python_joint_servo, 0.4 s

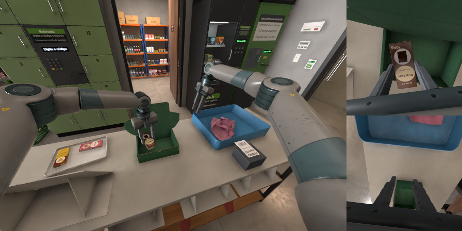R joints 100 31 -100 51 116 -91 -76, 763 -278 223, -8 28 -96, -99 -12 5, 46. L joints 102 16 -112 85 104 -73 89, 655 47 113, -1 0 -100, 41 -91 -1, 55. Torso joints 696. Base. Camera 145 -16 619, 82 -14 -56, -17 -99 0
right.servo_j([1.754, 0.541, -1.738, 0.896, 2.029, -1.584, -1.329])
right.gripper.move(0.046)
left.servo_j([1.778, 0.277, -1.950, 1.482, 1.811, -1.278, 1.551])
left.gripper.move(0.055)
torso.move(0.696)
base.move(0.000, 0.000, 0.000)

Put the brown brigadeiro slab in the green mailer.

right.servo_j([1.755, 0.541, -1.738, 0.899, 2.029, -1.584, -1.327])
left.servo_j([1.727, 0.075, -1.897, 1.242, 1.826, -1.325, 1.233])
left.gripper.move(0.045)
